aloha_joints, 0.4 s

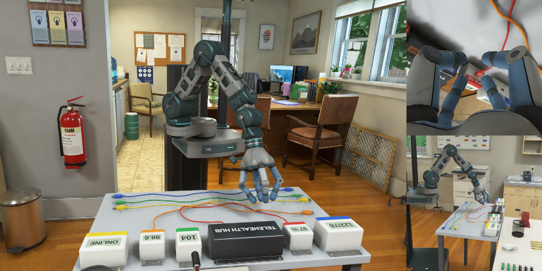R joints 60 -85 31 113 11 13 -49, 591 -3 92, 43 0 -90, 31 94 15, 41, tips 0 -30 158, 30 0 157, 0 30 158, -30 0 158. Torso joints 576. Base. Camera 1267 -503 509, -89 37 -26, 38 92 3
[1.046, -1.483, 0.533, 1.971, 0.191, 0.224, -0.863, 0.26, 0.000, -0.030, 0.158, 0.030, 0.000, 0.157, 0.000, 0.030, 0.158, -0.030, 0.000, 0.158, 0.576, 0.000, 0.000, 0.000]

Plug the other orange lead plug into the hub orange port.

[0.941, -1.439, 0.589, 1.836, 0.129, 0.393, -1.053, 0.26, 0.000, -0.030, 0.158, 0.030, 0.000, 0.157, 0.000, 0.030, 0.158, -0.030, 0.000, 0.157, 0.576, 0.000, 0.000, 0.000]
